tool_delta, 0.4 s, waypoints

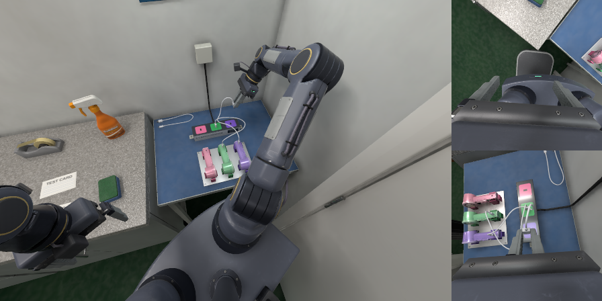R 47 557 611, -49 85 -18, -22 8 97, 15. L -287 428 41, 0 100 0, 69 0 72, 110. Base. Head -45 58. Camera 737, 0 85 53, 100 0 0

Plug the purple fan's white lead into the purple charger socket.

R475511565495517491485 L500501500 B500499500 E501500
